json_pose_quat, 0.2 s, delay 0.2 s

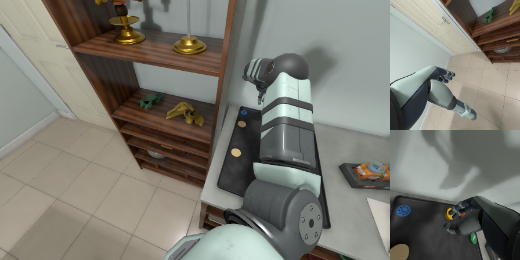R 383 -715 150, -1 1 -100, -22 -97 -1, 18, tips 13 24 105, 20 55 106, 6 55 105, -8 33 56. L 380 228 321, 0 0 -100, -100 0 0, 81, tips 13 10 103, 18 -89 104, 3 -89 105, -11 -90 102. Base. Head -39 49. Camera 115 -50 639, 51 -41 -75, -63 -78 0
{"right": {"position": [0.383, -0.715, 0.150], "rotation": [0.004, -0.994, 0.112, 0.003], "gripper": 0.018, "thumb": [0.013, 0.024, 0.105], "index": [0.020, 0.055, 0.106], "middle": [0.006, 0.055, 0.105], "ring": [-0.008, 0.033, 0.056]}, "left": {"position": [0.380, 0.228, 0.321], "rotation": [0.000, 0.706, -0.708, 0.000], "gripper": 0.081, "thumb": [0.013, 0.010, 0.103], "index": [0.018, -0.089, 0.104], "middle": [0.003, -0.089, 0.105], "ring": [-0.011, -0.090, 0.102]}, "base": [0.000, 0.000, 0.000], "head": [-0.676, 0.849]}

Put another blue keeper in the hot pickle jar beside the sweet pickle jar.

{"right": {"position": [0.411, -0.719, 0.127], "rotation": [0.002, -0.999, -0.035, 0.001], "gripper": 0.027, "thumb": [0.013, 0.019, 0.105], "index": [0.020, 0.059, 0.106], "middle": [0.006, 0.060, 0.105], "ring": [-0.008, 0.033, 0.055]}, "left": {"rotation": [-0.001, 0.706, -0.708, 0.000]}, "head": [-0.674, 0.849]}
